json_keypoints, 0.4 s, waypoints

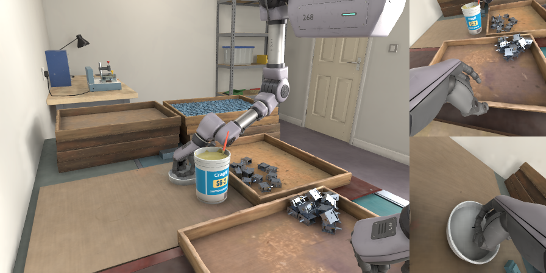R 384 -324 1, 0 0 -100, 81 -58 0, 0, tips 15 41 108, 21 50 109, 5 44 65, -12 42 59, -27 38 54. L 439 333 106, -39 13 -91, -17 96 21, 31, tips 15 -15 124, 23 -78 126, 5 -43 74, -11 -40 66, -27 -37 60. Base. Camera 934 411 476, -63 -71 -33, -75 66 0
{"right": {"points": [384.0, -324.1, 121.3, 376.2, -318.6, 1.2, 392.5, -330.2, 1.3], "thumb": [15.5, 40.9, 107.8], "index": [21.2, 50.4, 109.2], "middle": [5.0, 44.0, 65.5], "ring": [-11.6, 41.5, 58.8], "little": [-27.3, 38.3, 53.8]}, "left": {"points": [486.5, 317.9, 215.1, 435.0, 357.9, 111.1, 443.9, 308.6, 100.4], "thumb": [14.8, -14.6, 124.2], "index": [23.3, -78.1, 125.7], "middle": [5.0, -43.5, 74.4], "ring": [-11.3, -40.1, 66.0], "little": [-27.0, -37.4, 59.6]}, "base": [0.0, 0.0, 0.000]}

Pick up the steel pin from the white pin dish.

{"right": {"points": [383.4, -323.3, 133.1, 375.4, -317.8, 13.0, 391.6, -329.5, 13.1], "thumb": [16.5, 44.2, 106.5], "index": [21.2, 46.9, 106.9], "middle": [5.0, 44.0, 65.3], "ring": [-11.5, 41.6, 58.7], "little": [-27.3, 39.3, 52.9]}, "left": {"points": [486.3, 318.1, 215.1, 434.8, 358.1, 111.2, 443.7, 308.9, 100.4], "thumb": [14.8, -14.7, 124.2], "index": [23.4, -77.8, 125.7], "middle": [5.0, -43.5, 74.6], "ring": [-11.3, -40.1, 66.8], "little": [-27.0, -37.4, 60.3]}}
